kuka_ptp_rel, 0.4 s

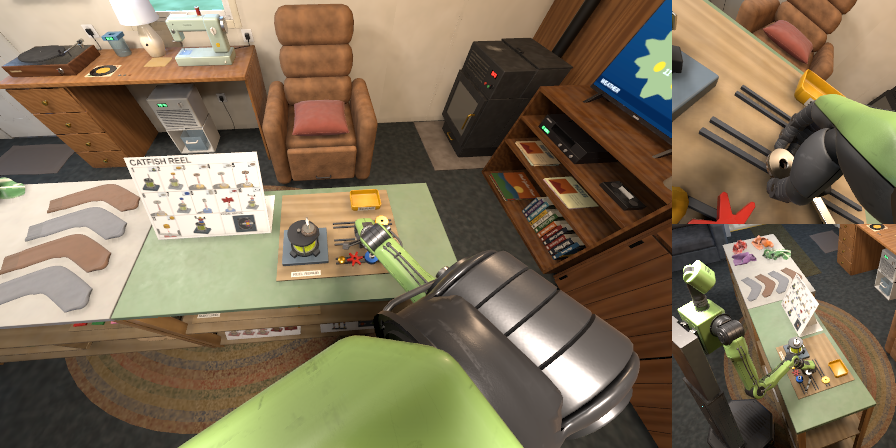R joints -10 23 100 -57 38, 435 -333 24, 3 -1 -100, 89 -46 3, 33, tips 15 23 124, 24 71 126, 6 72 125, -10 43 56. Torso joints 816. Base. Head -31 56. Camera 111 -37 759, 48 -29 -83, -51 -86 0

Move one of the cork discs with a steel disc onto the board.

PTP_REL {A1 0.12, A2 1.49, A3 6.20, A4 -7.50, A5 3.18}
GRIP(48.5)
SET_thumb({thumb_x -0.2, thumb_y -8.0, thumb_z -0.2})
SET_index({index_x 0.0, index_y 8.3, index_z 0.1})
SET_middle({middle_x 0.0, middle_y 7.2, middle_z 0.1})
SET_ring({ring_x 0.0, ring_y -2.6, ring_z 7.1})
